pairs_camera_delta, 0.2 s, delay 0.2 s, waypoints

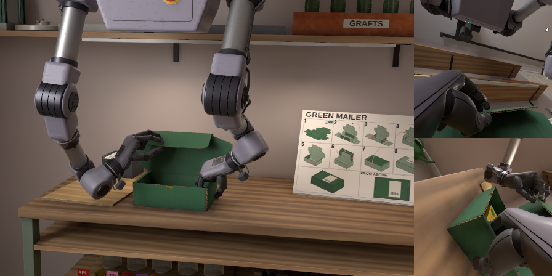R 12 172 1646, -7 80 60, -98 -17 12, 19, tips 15 30 124, 22 64 126, 5 64 126, -11 39 65, -27 37 60. L -148 25 1669, 88 -6 46, -2 99 16, 9, tips 16 -39 124, 22 -60 126, 5 -66 128, -12 -43 55, -28 -39 51. Base. Camera 495, 2 -98 -18

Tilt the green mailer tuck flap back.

R: position x=+1 y=+10 z=+0 rotation rx=-1.1 ry=+0.0 rz=+0.2 grip=+1 thumb thumb_x=+0 thumb_y=+0 thumb_z=+0 index index_x=+0 index_y=+1 index_z=+0 middle middle_x=+0 middle_y=+1 middle_z=+0 ring ring_x=+0 ring_y=+0 ring_z=+5 little little_x=+0 little_y=+0 little_z=+0 | L: position x=+12 y=+8 z=+28 rotation rx=-12.3 ry=-1.5 rz=+2.5 grip=+10 thumb thumb_x=+0 thumb_y=+9 thumb_z=+1 index index_x=+0 index_y=-5 index_z=+0 middle middle_x=+0 middle_y=+3 middle_z=-5 ring ring_x=+0 ring_y=+2 ring_z=+6 little little_x=+0 little_y=+1 little_z=+6 | base forward=+0 left=-1 turn_left=+0.0
